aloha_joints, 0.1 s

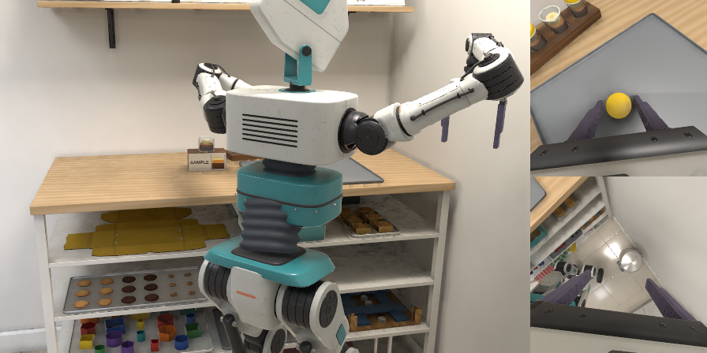R joints 2 119 19 108 124 -98 25, 340 -399 234, 0 0 -100, 0 -100 0, 128. L joints 113 48 -122 122 -117 70 97, 500 240 27, 48 14 -87, 28 -96 0, 71. Torso joints 316. Base. Camera -1274 -777 560, 81 53 -27, 55 -84 1
[1.968, 0.839, -2.138, 2.132, -2.034, 1.216, 1.685, 0.56, 0.027, 2.083, 0.327, 1.880, 2.172, -1.713, 0.434, 1.00, 0.316, 0.000, 0.000, 0.000]

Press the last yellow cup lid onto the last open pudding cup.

[1.967, 0.839, -2.138, 2.133, -2.036, 1.215, 1.686, 0.40, 0.027, 2.083, 0.327, 1.880, 2.172, -1.713, 0.433, 1.00, 0.316, 0.000, 0.000, 0.000]
